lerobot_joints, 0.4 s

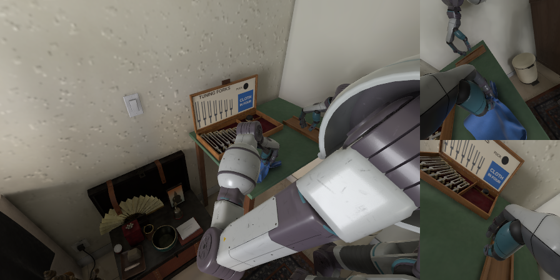R joints -1 55 5 128 35 -65 32, 509 -405 97, 0 0 -100, 100 -1 0, 21, tips 21 37 154, 30 78 155, 6 79 155. L joints 39 26 -45 117 56 -79 -34, 468 -53 55, 0 0 -100, 1 100 0, 0, tips 22 -51 152, 30 -72 154, 6 -66 153. Torso joints 509. Base. Camera 23 537 748, 67 -41 -61, -56 -83 -5
{"right_j1.pos": -0.7, "right_j2.pos": 55.0, "right_j3.pos": 4.6, "right_j4.pos": 127.7, "right_j5.pos": 34.5, "right_j6.pos": -64.6, "right_j7.pos": 31.8, "right_grip.pos": 17, "right_thumb_x.pos": 21.1, "right_thumb_y.pos": 37.2, "right_thumb_z.pos": 153.6, "right_index_x.pos": 29.7, "right_index_y.pos": 78.1, "right_index_z.pos": 154.7, "right_middle_x.pos": 5.6, "right_middle_y.pos": 78.7, "right_middle_z.pos": 154.7, "left_j1.pos": 39.4, "left_j2.pos": 25.6, "left_j3.pos": -45.0, "left_j4.pos": 116.6, "left_j5.pos": 55.7, "left_j6.pos": -79.4, "left_j7.pos": -34.2, "left_grip.pos": 0, "left_thumb_x.pos": 22.4, "left_thumb_y.pos": -51.3, "left_thumb_z.pos": 151.5, "left_index_x.pos": 29.7, "left_index_y.pos": -71.8, "left_index_z.pos": 153.8, "left_middle_x.pos": 5.5, "left_middle_y.pos": -65.8, "left_middle_z.pos": 153.4, "t1.pos": 509.1, "forward.pos": 0.0, "left.pos": 0.0, "turn_left.pos": 0.0}

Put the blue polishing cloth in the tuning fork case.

{"right_j1.pos": -0.7, "right_j2.pos": 54.9, "right_j3.pos": 4.5, "right_j4.pos": 127.7, "right_j5.pos": 34.5, "right_j6.pos": -64.6, "right_j7.pos": 31.8, "right_grip.pos": 17, "right_thumb_x.pos": 20.9, "right_thumb_y.pos": 37.3, "right_thumb_z.pos": 153.6, "right_index_x.pos": 29.9, "right_index_y.pos": 78.2, "right_index_z.pos": 154.9, "right_middle_x.pos": 5.6, "right_middle_y.pos": 78.5, "right_middle_z.pos": 154.6, "left_j1.pos": 42.5, "left_j2.pos": 25.2, "left_j3.pos": -44.1, "left_j4.pos": 120.0, "left_j5.pos": 57.7, "left_j6.pos": -83.9, "left_j7.pos": -29.8, "left_grip.pos": 0, "left_thumb_x.pos": 22.3, "left_thumb_y.pos": -54.2, "left_thumb_z.pos": 150.6, "left_index_x.pos": 29.7, "left_index_y.pos": -69.3, "left_index_z.pos": 153.0, "left_middle_x.pos": 5.6, "left_middle_y.pos": -64.4, "left_middle_z.pos": 152.7, "t1.pos": 509.1, "forward.pos": -0.1, "left.pos": 0.0, "turn_left.pos": 0.0}
